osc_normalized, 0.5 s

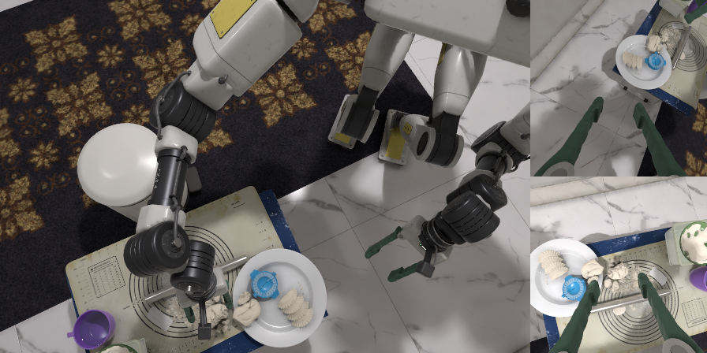R 808 -309 422, 30 11 -95, 63 -77 11, 75. L 572 49 440, 41 -29 -87, -44 -89 9, 60. Camera 730 -209 1330, -29 -9 -95, -34 94 1

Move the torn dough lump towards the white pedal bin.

[0.086, 0.015, -0.296, -0.106, 0.251, 0.064, -0.21, 0.000, -0.001, 0.000, 0.000, 0.000, 0.000, 0.03]
